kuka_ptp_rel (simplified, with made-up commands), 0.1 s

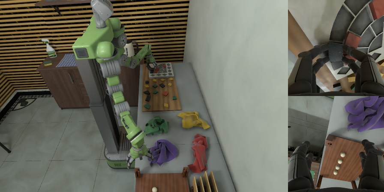R joints 68 -2 55 64 112 157 28, 244 -605 179, 0 0 -100, 96 28 0, 126, tips 18 -74 147, 18 74 147, -18 74 147, -18 -74 147. L joints 58 -4 42 60 151 118 -119, 354 541 52, 18 -7 -98, 90 -38 19, 32, tips 18 24 147, 18 -25 146, -18 -24 146, -18 24 146. Torso joints 803. Base. Camera 325 -1084 1129, -4 74 -68, 100 0 -6

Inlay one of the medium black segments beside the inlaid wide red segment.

L: GRIP(30.5)
L: SET_thumb({thumb_x 0.0, thumb_y 3.1, thumb_z 1.0})
L: SET_index({index_x 0.0, index_y -4.1, index_z 1.0})
L: SET_middle({middle_x 0.0, middle_y -3.6, middle_z 1.0})
L: SET_ring({ring_x 0.0, ring_y 4.0, ring_z 1.0})
